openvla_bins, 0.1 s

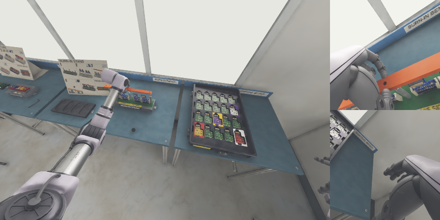R 610 253 428, 34 44 83, 41 -86 29, 96, tips 15 -12 123, 26 105 124, 5 106 125, -16 106 122, -40 102 103. L -283 -152 824, 1 59 81, -2 81 -59, 10, tips 15 -28 108, 22 -60 110, 5 -45 63, -12 -43 55, -28 -40 51. Base. Camera 744, 0 -60 -80

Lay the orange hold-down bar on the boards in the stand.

128 128 128 128 128 128 255 128 128 128 128 128 128 128 128 128 128 128 128 128 128 128 128 128 128 128 128 128 0 128 128 128 128 128 128 128 128 128 128 128 128 128 128 128 128 128 128
